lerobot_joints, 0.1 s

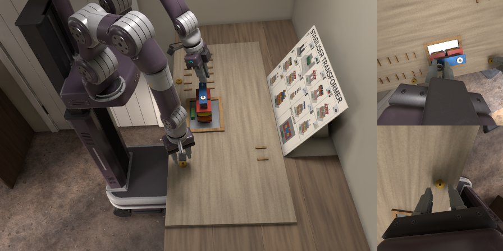R joints 35 17 52 100 1 11 -148, 301 -356 73, 0 0 -100, -93 -38 0, 40. L joints -42 15 35 90 -10 27 28, 394 -92 199, 22 -9 -97, -38 -92 0, 17. Torso joints 814. Base. Camera 411 -958 1007, -7 62 -78, 100 1 -9
{"right_j1.pos": 34.8, "right_j2.pos": 16.5, "right_j3.pos": 51.7, "right_j4.pos": 100.4, "right_j5.pos": 0.7, "right_j6.pos": 11.5, "right_j7.pos": -147.8, "right_grip.pos": 42, "left_j1.pos": -42.3, "left_j2.pos": 15.4, "left_j3.pos": 35.0, "left_j4.pos": 90.5, "left_j5.pos": -9.9, "left_j6.pos": 26.6, "left_j7.pos": 28.2, "left_grip.pos": 18, "t1.pos": 813.9, "forward.pos": 0.0, "left.pos": 0.0, "turn_left.pos": 0.0}

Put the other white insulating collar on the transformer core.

{"right_j1.pos": 34.8, "right_j2.pos": 17.3, "right_j3.pos": 52.0, "right_j4.pos": 99.8, "right_j5.pos": 0.8, "right_j6.pos": 11.0, "right_j7.pos": -148.1, "right_grip.pos": 42, "left_j1.pos": -42.3, "left_j2.pos": 15.4, "left_j3.pos": 35.2, "left_j4.pos": 90.5, "left_j5.pos": -10.0, "left_j6.pos": 26.3, "left_j7.pos": 28.4, "left_grip.pos": 0, "t1.pos": 813.7, "forward.pos": -0.1, "left.pos": -0.1, "turn_left.pos": 0.0}
